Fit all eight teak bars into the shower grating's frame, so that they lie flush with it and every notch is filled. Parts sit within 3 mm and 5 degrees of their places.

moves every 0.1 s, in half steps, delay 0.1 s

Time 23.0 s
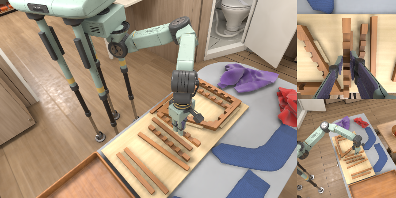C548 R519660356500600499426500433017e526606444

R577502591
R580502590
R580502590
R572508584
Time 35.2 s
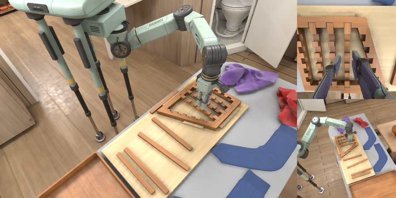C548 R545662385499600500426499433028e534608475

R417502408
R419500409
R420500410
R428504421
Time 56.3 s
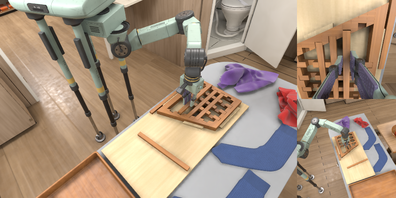C548 R532667393501600501432500573017e537616482

R500502500
R499506502
R499508502
R497506501
R498504499
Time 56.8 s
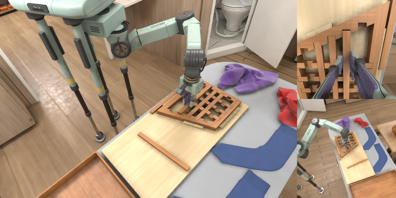C548 R532668393501600501432500574017e537617482

R499504497
R500502496
R498502499
R499502502499500502500
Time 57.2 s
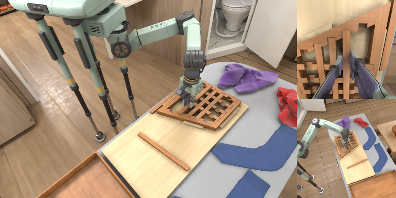C548 R531669393501600501432499574017e537617482

R499504502
R502504501
hold
hold
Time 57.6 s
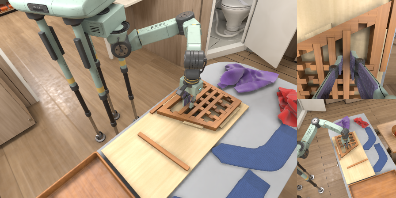C548 R531669393500600501432499574017e537618482

hold
R500500500498500499511
hold
R500500500500500500500
hold
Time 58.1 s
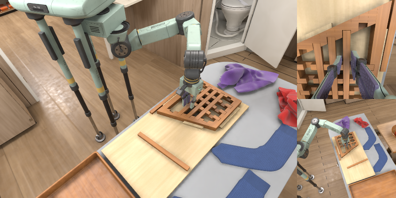C548 R531669393500600500432500574026e537618483

hold
hold
R498490499
R493470501
R471460503
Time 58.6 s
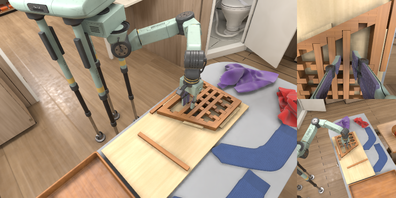C548 R531669393500600501432500574028e537617482

R436468507
R408482509
R396492510
R395500512499500502500
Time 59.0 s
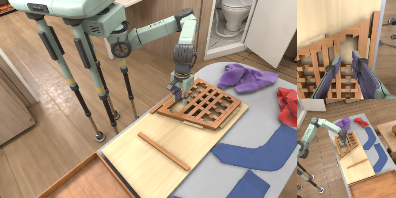C548 R519662394501600500432500574028e536613482

R395508512
R411514511
R436524506
R464524504
